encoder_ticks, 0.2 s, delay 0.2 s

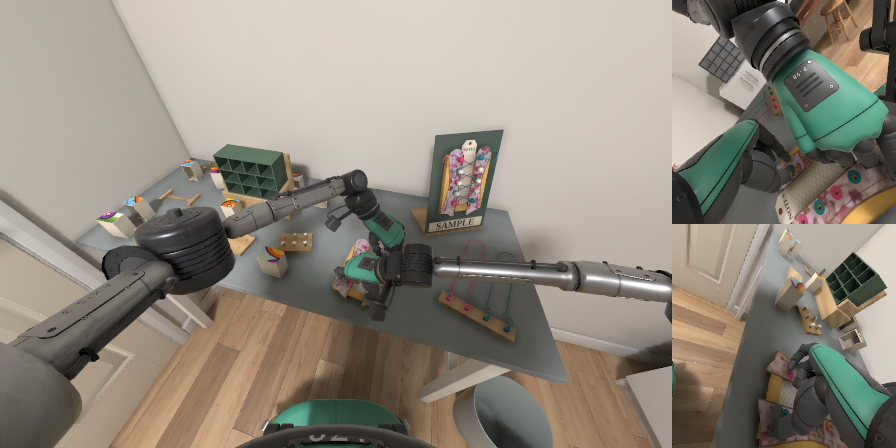R joints 72 51 -101 119 41 -40 32, 394 -52 13, 3 -2 -100, 60 80 1, 35, tips 15 12 111, 15 82 112, 7 43 75, -10 40 66, -21 39 59. L joints 73 1 -83 51 109 -69 -87, 473 -128 47, 5 -10 -99, 57 82 -5, 0, tips 15 -35 124, 16 -56 126, 6 -44 74, -10 -41 66, -21 -39 59. Torso joints 282. Base. Head 0 41. Camera 120 0 538, 69 0 -72, 0 -100 0
2867,2628,903,3397,2515,1596,2413,35,15,12,111,15,82,112,7,43,75,-10,40,66,-21,39,59,2878,2060,1106,2625,3285,1260,1059,0,15,-35,124,16,-56,126,6,-44,74,-10,-41,66,-21,-39,59,282,0,0,2048,2048,2517

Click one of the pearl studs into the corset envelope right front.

2861,2622,897,3384,2516,1598,2410,38,16,11,112,15,83,114,7,43,75,-10,40,65,-21,39,59,2878,2047,1088,2596,3304,1267,1037,0,15,-42,124,17,-51,125,7,-44,74,-10,-41,66,-21,-39,60,283,0,0,2048,2048,2517
